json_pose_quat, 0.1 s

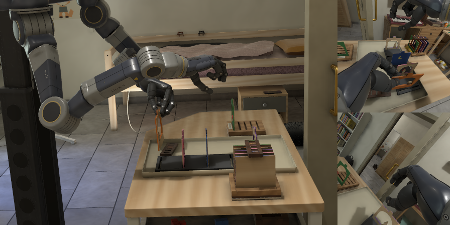R 612 -117 1079, 39 45 -80, 53 60 60, 36, tips 15 22 124, 24 72 125, 6 72 125, -10 40 66, -21 39 60. L 436 -118 989, 20 -69 -69, -96 -28 0, 0, tips 15 -38 125, 24 -52 126, 7 -54 125, -10 -41 57, -22 -41 52. Base. Camera 1021 -1679 1446, -32 91 -27, 95 32 -6
{"right": {"position": [0.612, -0.117, 1.079], "rotation": [0.109, 0.336, 0.887, 0.297], "gripper": 0.036, "thumb": [0.015, 0.022, 0.124], "index": [0.024, 0.072, 0.125], "middle": [0.006, 0.072, 0.125], "ring": [-0.010, 0.040, 0.066], "little": [-0.021, 0.039, 0.060]}, "left": {"position": [0.436, -0.118, 0.989], "rotation": [0.236, 0.736, -0.552, 0.315], "gripper": 0.000, "thumb": [0.015, -0.038, 0.125], "index": [0.024, -0.052, 0.126], "middle": [0.007, -0.054, 0.125], "ring": [-0.010, -0.041, 0.057], "little": [-0.022, -0.041, 0.052]}, "base": [0.000, 0.000, 0.000]}

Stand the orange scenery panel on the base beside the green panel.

{"right": {"position": [0.628, -0.113, 1.067], "rotation": [0.104, 0.388, 0.885, 0.236], "index": [0.024, 0.071, 0.125], "little": [-0.021, 0.039, 0.059]}, "left": {"position": [0.441, -0.066, 0.990], "rotation": [0.237, 0.735, -0.552, 0.314], "thumb": [0.015, -0.047, 0.121], "index": [0.023, -0.046, 0.124], "middle": [0.006, -0.050, 0.124], "ring": [-0.010, -0.042, 0.056], "little": [-0.022, -0.042, 0.051]}}
